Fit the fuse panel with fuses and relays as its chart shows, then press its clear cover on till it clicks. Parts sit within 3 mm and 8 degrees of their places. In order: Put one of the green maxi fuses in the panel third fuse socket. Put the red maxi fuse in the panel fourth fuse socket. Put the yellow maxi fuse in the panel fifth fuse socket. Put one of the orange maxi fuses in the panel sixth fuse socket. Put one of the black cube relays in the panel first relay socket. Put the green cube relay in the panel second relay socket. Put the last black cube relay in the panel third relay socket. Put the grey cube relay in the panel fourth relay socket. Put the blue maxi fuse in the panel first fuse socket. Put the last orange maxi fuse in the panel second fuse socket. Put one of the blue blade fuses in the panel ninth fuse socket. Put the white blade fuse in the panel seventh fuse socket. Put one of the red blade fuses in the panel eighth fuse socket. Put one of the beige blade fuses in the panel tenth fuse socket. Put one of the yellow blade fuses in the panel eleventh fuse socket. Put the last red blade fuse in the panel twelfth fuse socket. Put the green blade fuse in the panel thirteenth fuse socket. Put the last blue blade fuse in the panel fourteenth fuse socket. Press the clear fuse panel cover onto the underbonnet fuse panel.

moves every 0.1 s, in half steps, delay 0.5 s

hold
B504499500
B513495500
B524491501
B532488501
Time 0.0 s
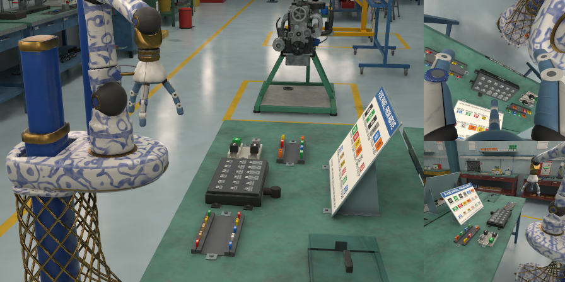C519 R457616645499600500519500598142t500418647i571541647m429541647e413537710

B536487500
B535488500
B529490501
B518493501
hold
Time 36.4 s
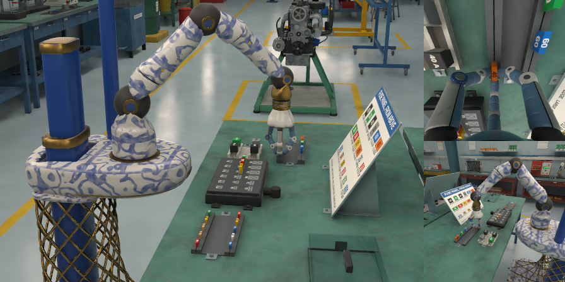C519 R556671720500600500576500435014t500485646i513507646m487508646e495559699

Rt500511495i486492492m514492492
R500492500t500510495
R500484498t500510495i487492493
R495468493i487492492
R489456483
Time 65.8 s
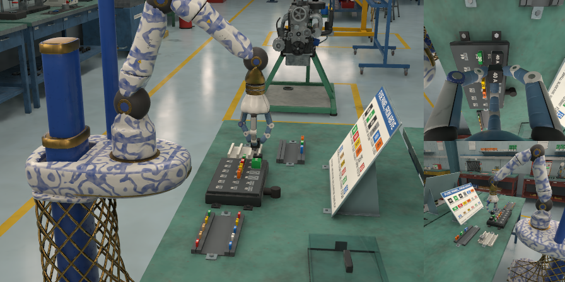C519 R531650683500600501576500435025t500480647i519513647m484510646e464542688

R500518500
R500510500t500509496i490490495m507496497
R500504500m506496497
hold
Ri489490494
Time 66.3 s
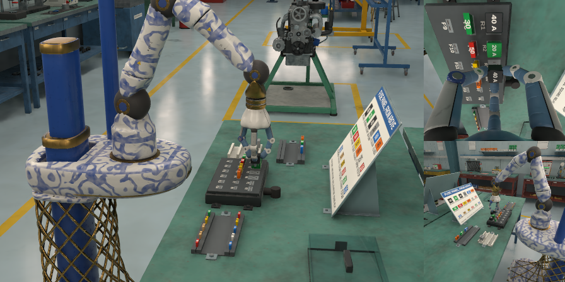C519 R531658671500600501576501435025t500480647i520513647m485510646e469544683

R500500500
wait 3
R498504498
R498510498
R497512495
R499512496
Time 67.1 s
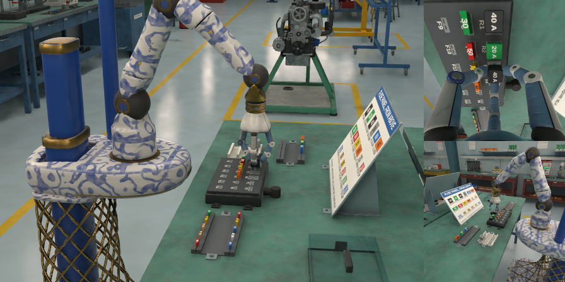C519 R531659671500600500576500435026t500479647i520512647m484509646e470544683

R498510498
R500508500
R500506500t501511496i488489494
Rt501512495i487488493m508496496
Rt501513495i486488493m509495496
Rt501513494m510494495
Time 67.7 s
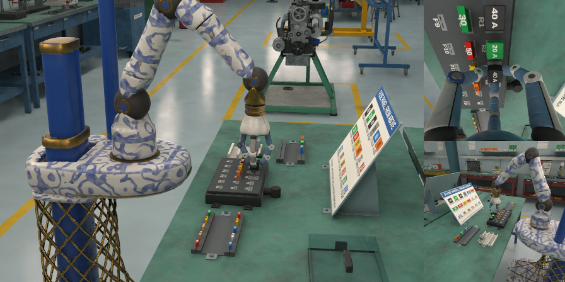C519 R530662670500600500576500435026t500479647i520512647m484509646e471545682

Rt501516493i482485490m513492493
R500510500t501524488i473480482m523487486
R500518500t501528484i468477476m527484481
R498524498t501528484
R500528500t501528484
R500526500t500527485i467480477m527484480
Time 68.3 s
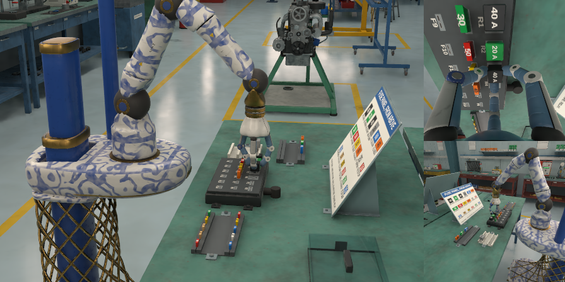C519 R530662670500600500576500435025t500479647i520512647m485509645e472545682

hold
hold
R500508500t500514494i482489491m515491492
R500500500t500499500i500499500m501500500
R500498500i501500500m499500500
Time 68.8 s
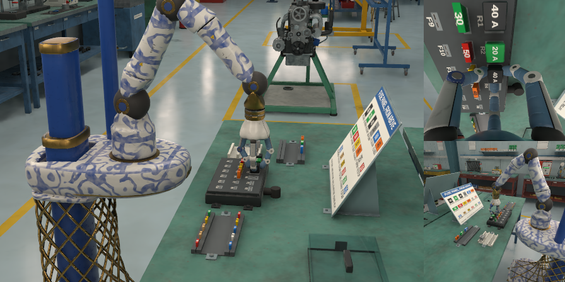C519 R530665670500600501576500435023t500480646i519512646m486509644e473546681

R500496500t500499500m499500500
R502486500t500499500i501500500m499500500
R502474502t500498499m499501499
R500462516t500494499i504502499m493504500
R502458535t500494500i504501500m492504501
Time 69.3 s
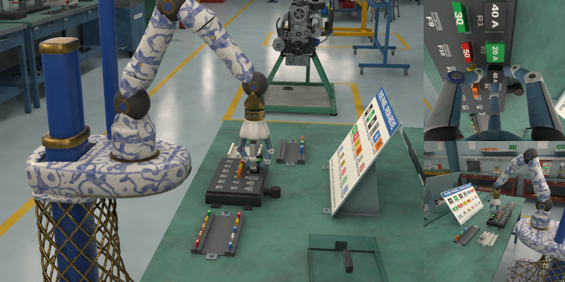C519 R530664670500600501576500435026t500479646i521513647m485509645e473546681

R506468563t500496500i502500500
R509484588
R508494600
R510500603
R510502601t500500501
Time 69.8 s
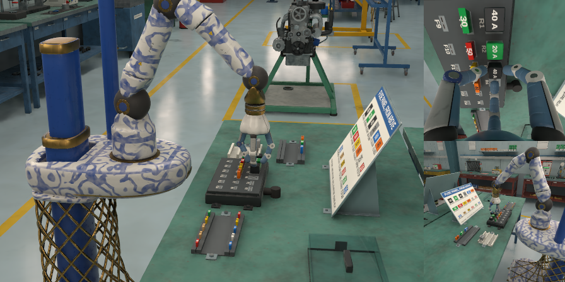C519 R530658672500600500576500435035t500474646i523514646m480512645e468544684

R508506600e519506517
R508506600
R510506601
R510508601
R508510600
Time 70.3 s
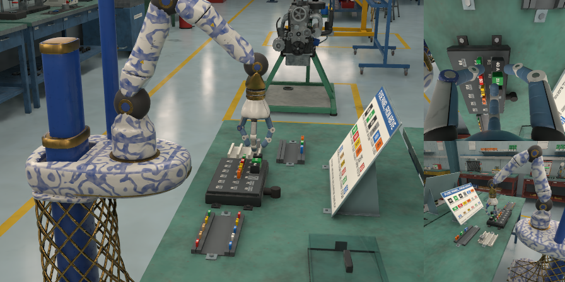C519 R533655696500600500576500435041t500471646i524514646m476514646e469543692

R509512598
R509514596
R506514581
R504514564
R503516540
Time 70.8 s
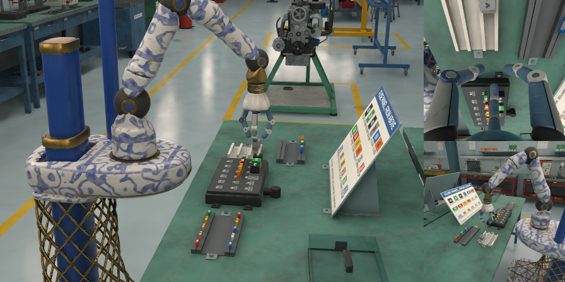C519 R535657723500600499576500435041t500471647i524514646m476514646e477546699

R502518519
R501514506
R500508502
R500504500
R500502498
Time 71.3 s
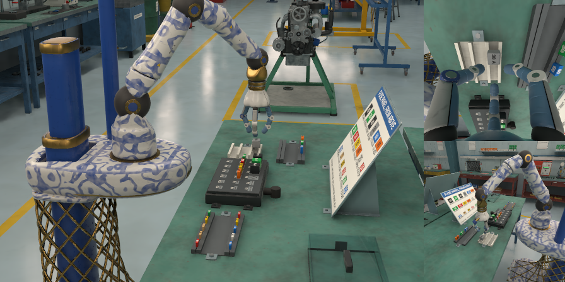C519 R537661745500600499576499435041t500471647i524514646m476514646e484551707

hold
hold
hold
R500512500
R502524500
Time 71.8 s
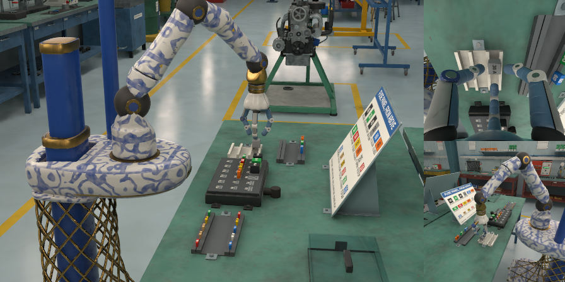C519 R538664746500600500576500435041t500471647i524514646m476514646e485552708

R502528500
R500524500
R498516500
R500508500
hold
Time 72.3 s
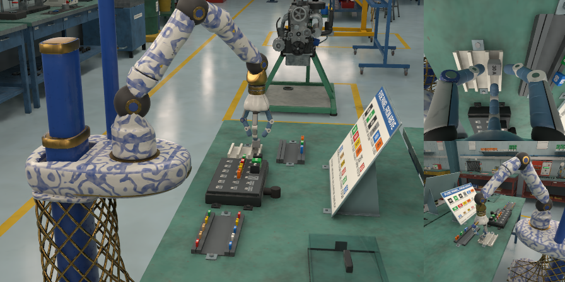C519 R538666746500600500576500435041t500471647i524514646m476514646e486553709

R500500500
Rt500502500i499499501m501499501
Rt500504499i497498499m503498499
Rt500503500i498499500m501499500
Rt500507500i494497500m505497500
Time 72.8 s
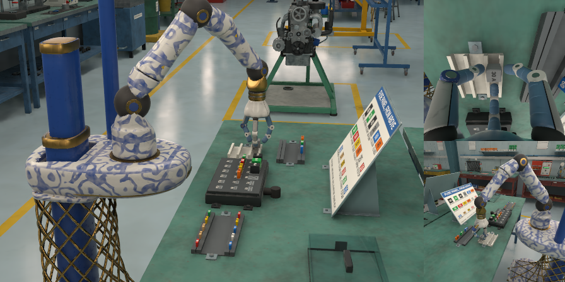C519 R538670746500600500576500435040t500472647i524514647m476514646e488555709

Rt500510500i491495500m509495500
Rt500503499i496497499m504498499
Rt500505496i492494495m507497496
Rt500509495i487490492m509495494
Ri488491493
R500492500t500507497i491492495m505498498
R498482500t500506497i494493496m502500499
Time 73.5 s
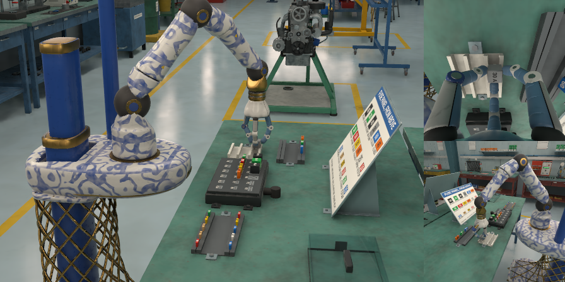C519 R538670746500600500576500435028t500478648i520513648m482510646e488555709

R498466491
R497454477t500506498
R495452450m503499499
R494456425i493492496
R492462406
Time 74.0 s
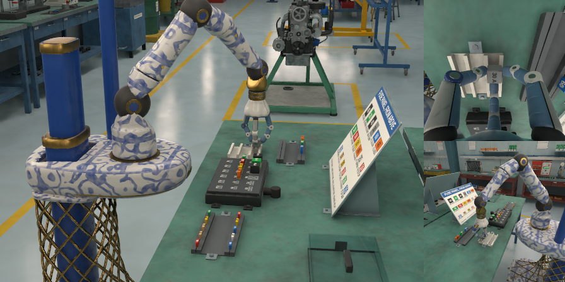C519 R538668746500600500576500435027t500478646i519512646m483509644e487554709

R490468397t500508497i491491495m505498498
R489474393i490490495m506497498
R490478391t500509496i489490494
R490480391
R490482391
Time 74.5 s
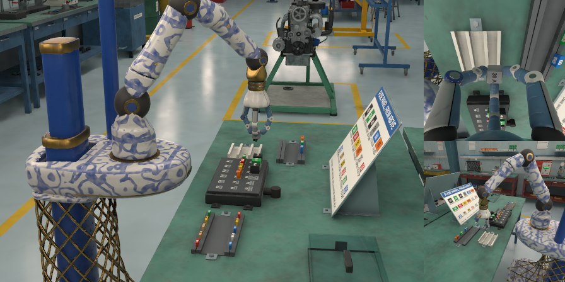C519 R536657731501600500576500435027t500478646i519512646m483509644e477547701

R490484391i490489494
R488486391t500508497i491490495m504498498
R488490391t500509496i490489494m505497498
R490494391
R491502392t500508497i492490495m503499499
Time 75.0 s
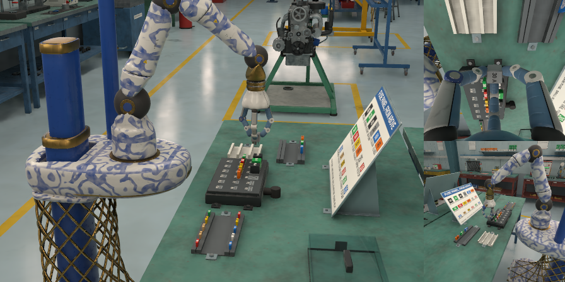C519 R533651702500600501576500435026t500478646i519512646m484509645e467542693

R490512397t500509496i490490494m504498498
R491528420t500508497i491491495m503499499
R493540447t500507497i493491496m501500500
R498538473t500508497i491490495m502499499
R498528489t500509496i490489494m504497498e512508484
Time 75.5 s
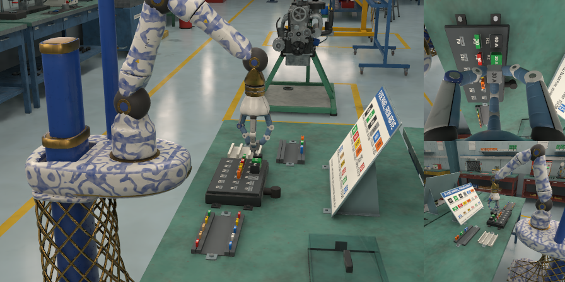C519 R530649673500600501576501435026t500478646i520511646m484509645e464542686

R498518500498500500500t500510496m505497498
R500510500
Ri489489494
R500502500t500507497i493492496m499500500
hold
